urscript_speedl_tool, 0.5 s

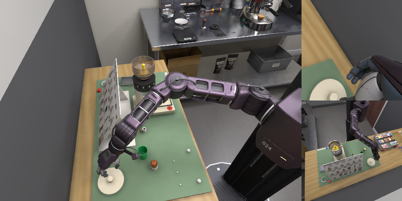R -173 716 298, 0 100 1, -85 1 -53, 34, tips 12 16 105, 20 63 106, 6 62 106, -8 34 55, -18 33 50. Base. Camera 1665, -2 73 69, 100 2 0

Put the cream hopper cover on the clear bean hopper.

speedl(in_tool([-0.026, 0.022, 0.093, 0.01, 0.01, 0.18]), a=5)
rq_move(147)
set_thumb([0.000, 0.000, 0.000])
set_index([0.000, 0.000, 0.000])
set_middle([0.000, 0.000, 0.000])
set_ring([0.000, 0.000, 0.000])
set_little([0.000, 0.000, 0.000])
set_base([0.000, 0.000, 0.000])
